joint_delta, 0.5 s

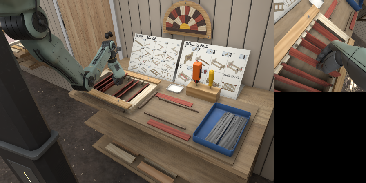R joints -6 24 80 -6 -109 113, 627 62 908, 13 48 -87, -29 -82 -49, 4, tips 19 44 149, 31 65 150, 8 68 150, -13 51 67. Torso joints 766. Camera -413 -659 1642, 73 40 -56, 41 -91 -12

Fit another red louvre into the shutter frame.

R430545378388513554496t502509497i499495498m499497498r500500500
